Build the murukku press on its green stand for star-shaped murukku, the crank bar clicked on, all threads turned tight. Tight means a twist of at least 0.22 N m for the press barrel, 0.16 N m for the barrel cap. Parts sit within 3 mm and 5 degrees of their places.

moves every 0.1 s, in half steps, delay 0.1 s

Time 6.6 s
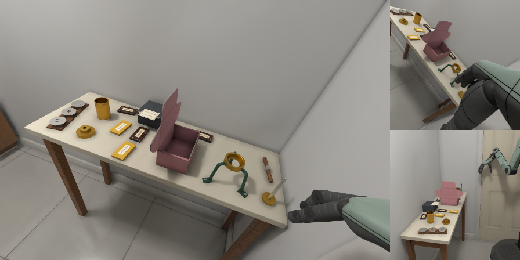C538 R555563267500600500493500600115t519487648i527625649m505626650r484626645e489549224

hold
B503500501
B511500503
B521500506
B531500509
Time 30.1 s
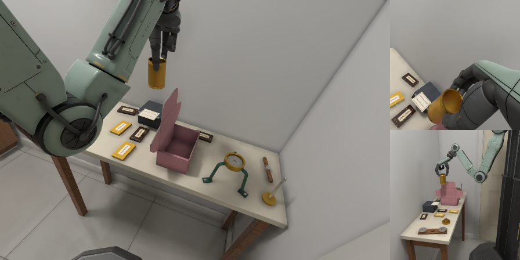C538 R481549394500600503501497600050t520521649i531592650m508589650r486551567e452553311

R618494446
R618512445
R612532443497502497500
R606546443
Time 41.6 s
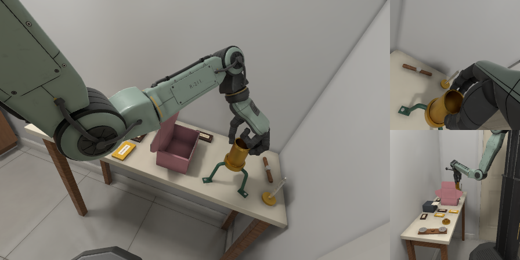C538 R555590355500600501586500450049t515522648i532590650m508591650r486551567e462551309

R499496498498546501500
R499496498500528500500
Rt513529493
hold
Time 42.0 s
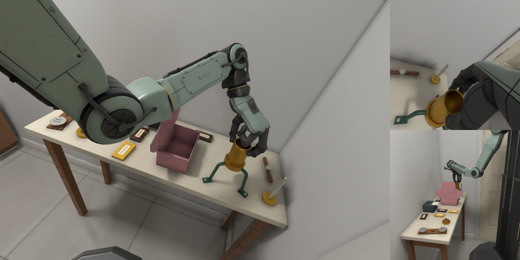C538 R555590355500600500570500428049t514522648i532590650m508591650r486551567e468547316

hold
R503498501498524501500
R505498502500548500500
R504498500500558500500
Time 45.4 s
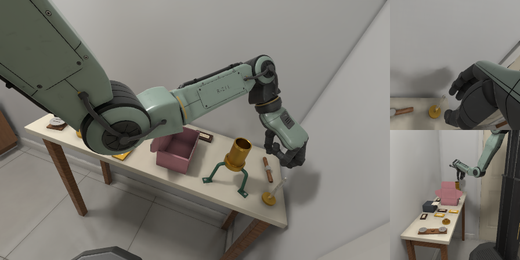C538 R581587341518598507569493428031t520531648i531581650m508581650r487548580e473547310

R554530478489502525500t500501500i500499500m500499500
R543524483491502519500t501510498i499495499m500495498r500501498
R527520488495500513500t500500501i500499500m500500501r500501500
R516514491t500503500i500499500m500498500
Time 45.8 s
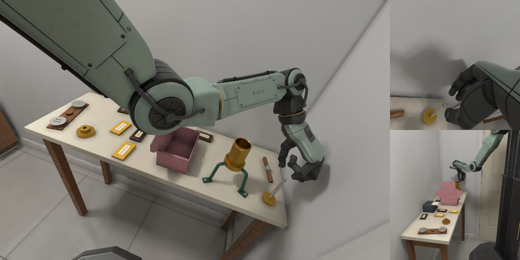C538 R591594337501600500569499428023t520535647i530578649m508578649r487549579e489537314

R506512495t499497501i501502501m500503501r500499501
R502508499500500500500
R500504500
Rt500499500
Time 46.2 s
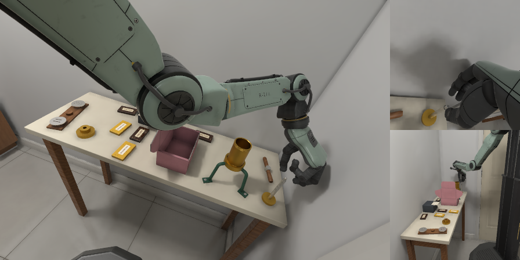C538 R593596336500600500570500428027t519533648i531580650m508580650r487548580e492534315

hold
hold
R498510501
R496522502
R498534501
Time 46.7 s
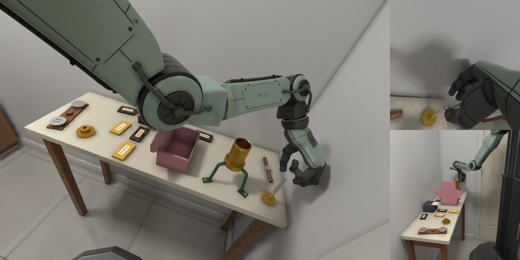C538 R593597336500600500570500428028t519533648i531580650m508580650r487548580e492534315

R498542501t500501500i500498500m500498500
R498538501t500504500i500494500m500495500
R498528501m500495500
R500518500t500504500i500494500m500495500
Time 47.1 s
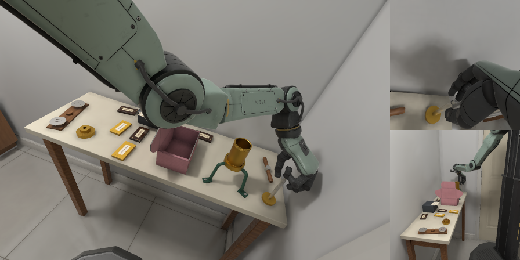C538 R592606336500600500570500428025t519534648i531577650m508578650r487548580e493533315

R500512500t500503500i500494500m500495500
Rt500503500i500494500m500495500
Rt500504500i500494500m500495500
Rt500504500i500494500m500495500
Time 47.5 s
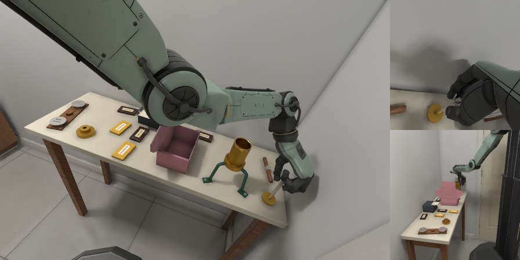C538 R592609336500600500570500428013t520538648i531570650m508572650r487548580e494533316

R499500498t500504500i500494500m500495500
Rt500504500m500494499
Rt500502500m500495499
Rt500504499i499497499m500498499
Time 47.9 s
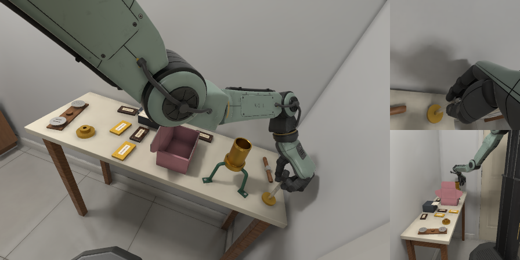C538 R592609336500600500570500428003t520542649i531564651m508566650r487548580e494533316

Rt500508497i498495498m500497498r500500497
Rr500500496
Rt501510497i499494498m499496498
Rr500500496
hold
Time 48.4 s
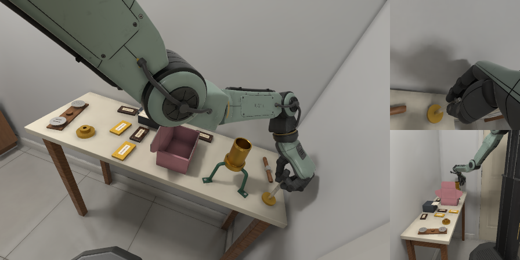C538 R592609336500600500570500428000t520544648i531561650m508565649r487548576e494533316

Rm500495498r500500497
R500496500r500501497
R500492500t501509498r500501497
R500486500r500501497
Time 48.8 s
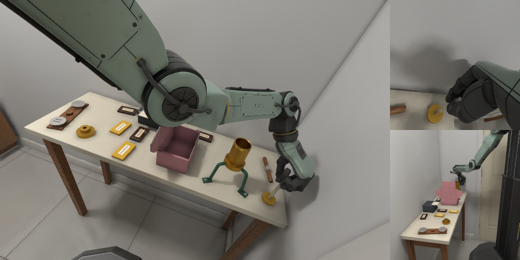C538 R592608336500600500570500428000t520545648i531560650m508565650r487549572e494533316

R498478501t500510497i498495498m500494497r500501497
R496466502t500511496m500493497
R493454503t500512496i498494498m499492497r500502498
R485442507
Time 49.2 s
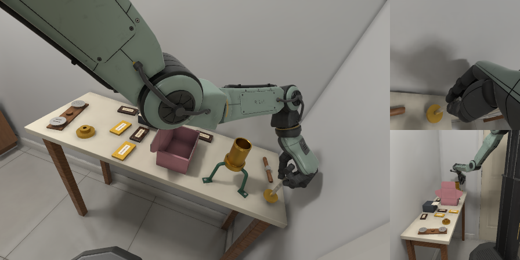C538 R592603336500600500569500428000t520545648i531560650m508565650r486550568e492534315

R481432511500496500500m499492496
R474422512500488500500
R469414514500482500500
R462410517498478501500
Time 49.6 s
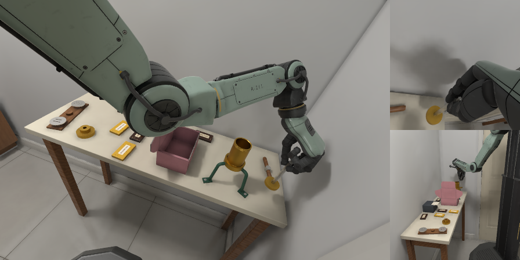C538 R587587338501600500574500433000t520545648i531560650m507564650r486551567e487538314

R459408521498474501500
R453410523501470502500
R448414526501470502500
R443422530498472501500
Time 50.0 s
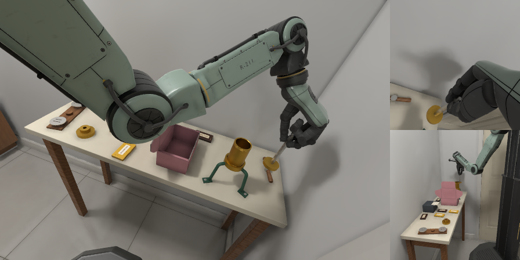C538 R577567343501600500586500449000t520545648i531560650m507564650r486551567e481542313

R440432532499472503500
R439450530499476503500
R443466528501482502500
R449486528501486502500
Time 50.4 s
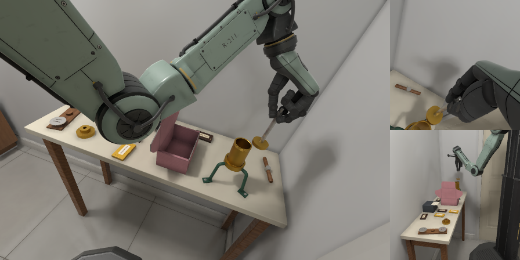C538 R564554350501600500594499466000t520545648i531560650m507564650r486551567e476544314

R457500522498492501500
R470508516498496501500
R481514511501498502500
R491514504
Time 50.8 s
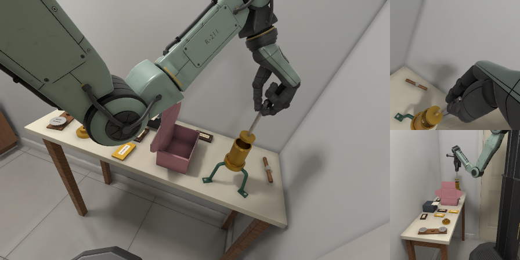C538 R556555354501600500596499472000t520545648i531560650m507564650r486551567e471547314

R497508499
R500504500
hold
hold
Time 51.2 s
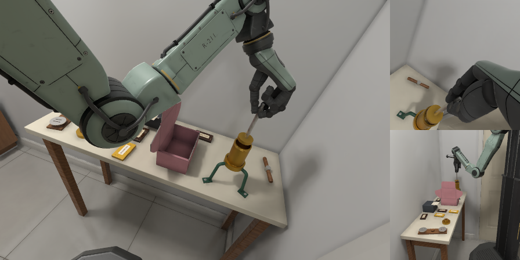C538 R555557355500600500596500472000t520545648i531560650m507564650r486551567e470547314

hold
R499498498
R501500497
R503504497
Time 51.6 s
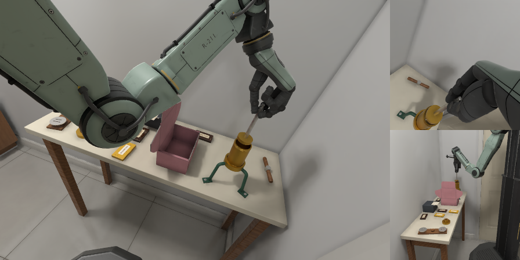C538 R555557355500600500596500472000t520546648i531560650m507564650r486551567e469547314

R503510497
R501516497
R499524498
R497536499
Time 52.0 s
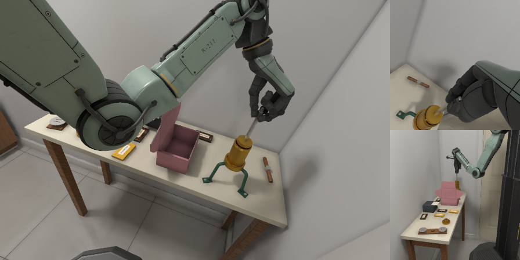C538 R556561354500600500596500472000t520546648i531560650m507564650r486551567e469548313

R497548499
R497556499
R496558500
R496552500
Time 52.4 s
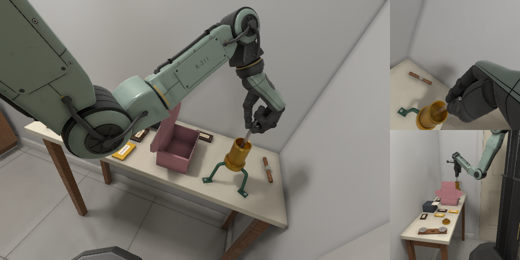C538 R555572354500600500596500472000t520546648i531560650m507564650r486551567e465550310

R496544500
R498532501
R497522499
R499512498
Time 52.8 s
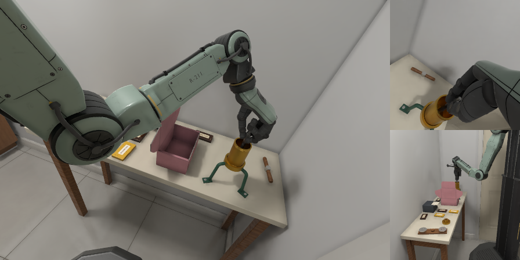C538 R555582354500600500596500472000t520546648i531560650m507564650r486551567e462552307

R500504500
R500500500
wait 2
R500502500t501510497i498496498m500495498r500500501
Rt500503499i500502500m500501499r500498505
Rt500496500i500511501m501507500r500497509
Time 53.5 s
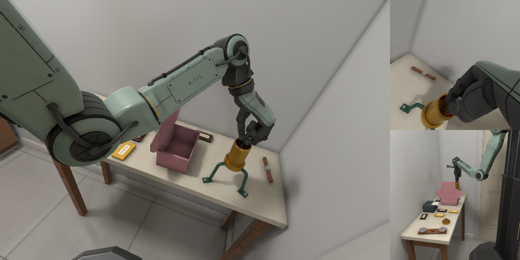C538 R555583354500600500596500472000t520546648i531560650m507564649r486551568e461552307

Rt500494500i501513501m501508500r500500508
Rt499493501i501513501m501507501r500499507
Ri499506500r500499504
Rt500499500i499501499m500501500
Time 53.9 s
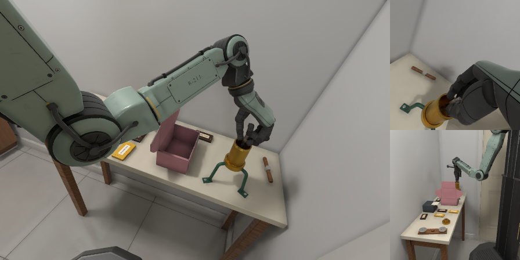C538 R555583354500600500596500472012t520541648i532572651m508572650r487550577e461552307

Rr500500501
R500492500t500498500i500501500m500502500
R500482500t500494500i500506500m500506500
R500466500t500496500i500503500m500504500
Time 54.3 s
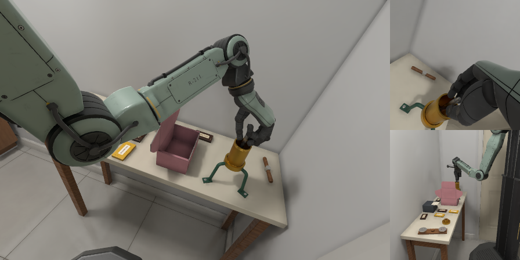C538 R555582354500600500596500472015t519539648i531573650m508573650r487548580e461552307

R497450499501500497500t500495500i500505500m500505500
R485442505502498495500t500493500i500507500m500507500
R465446514504498494500t500490500i500510500m500510500
R439452525506498493500t500490500i500510500m500510500
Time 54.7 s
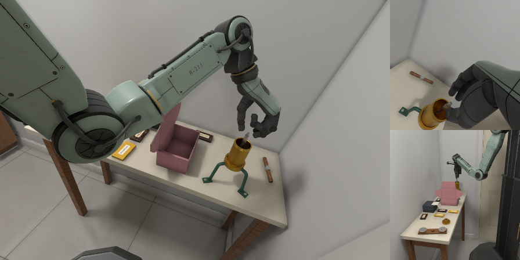C538 R554572355502600501596498473028t519533649i531580650m508580650r487548580e462552308

R414456537507496492500
R394460546508494490500
R383468551511494491500
R379476553510492493500
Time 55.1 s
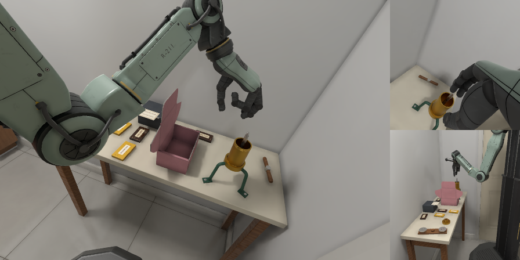C538 R536562362510599507597492475047t519523648i531590650m508590650r487548580e453554307

R380482554510492498500
R379490557509492500500
R379498557506492504500
R377510553504492505500
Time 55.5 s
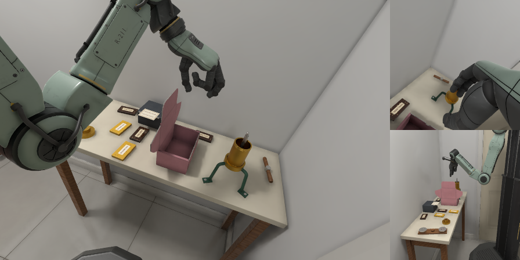C538 R509557375514598515597490480048t519523648i531590650m508590650r487548580e443556305

R377522549505492506500
R378538540503492507500
R381550532501492508500
R384562526501492508500
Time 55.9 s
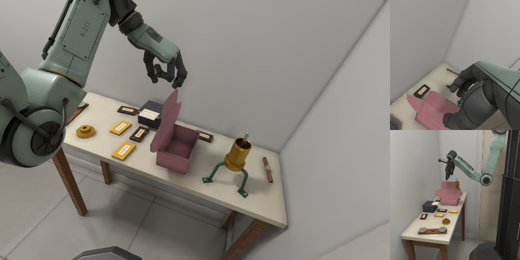C538 R482562385510598519599493485048t519523648i531590650m508590650r487548580e436557304

R386570521501492506500
R388576515499494507500
R391580512495494509500
R392582509493492508500
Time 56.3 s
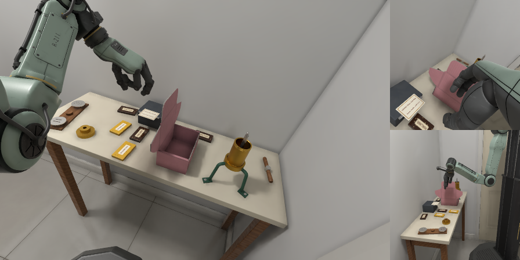C538 R457576390506598520599496489048t519523648i531590650m508590650r487548580e431557300

R394584508490492507500
R396586508488492508500
R396586508485494505500
R400584506484494503500
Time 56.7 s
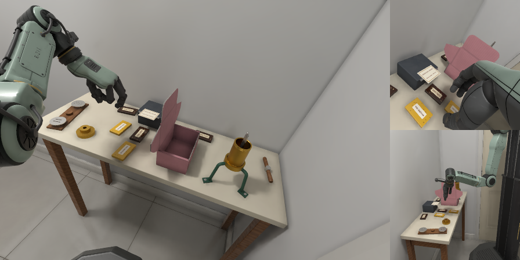C538 R433595392501599513600499495048t519523648i531590650m508590650r487548580e427557302

R408578505484496503500
R425568503488498503500
R444554503495498502500
R463540501496498502500
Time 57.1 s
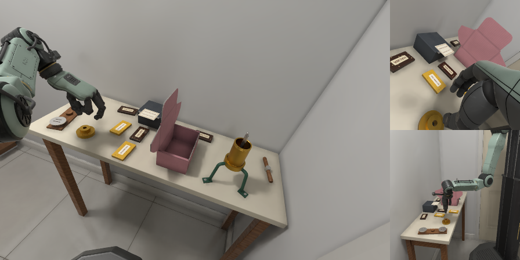C538 R413612392501600502600499497048t519523648i531590650m508590650r487548580e420554311

R478530499
R488522499
R496514502
R498508501
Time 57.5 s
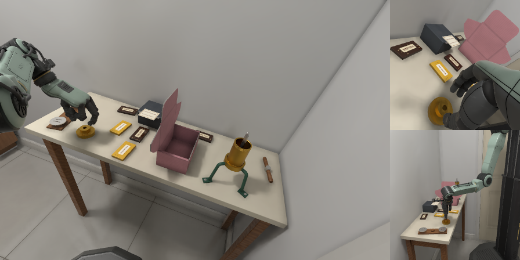C538 R407619392501600500600499498048t519523648i531590650m508590650r487548580e417553313

R500504500
hold
hold
hold
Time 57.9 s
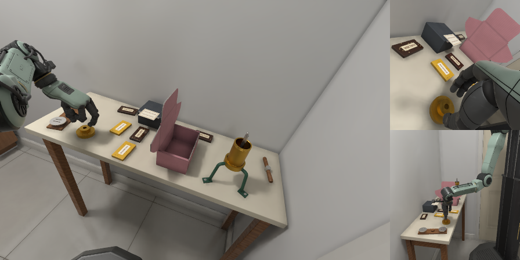C538 R407620392500600500600500498048t519523648i531590650m508590650r487548580e417553314

R502506499
R502514499
R501524497
R500530500
R500528500
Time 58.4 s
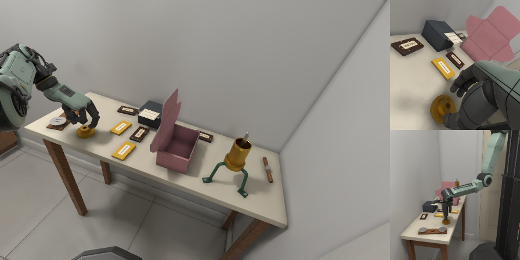C538 R407624392500600500600500498048t519523648i531590650m508590650r487548580e417553314

R500522500t500502500i500498500m500498500
R500514500t500506500i500495500m500495500
R500508500t500509500i500491500m500491500
R500504500t500511500i500490500m500490500
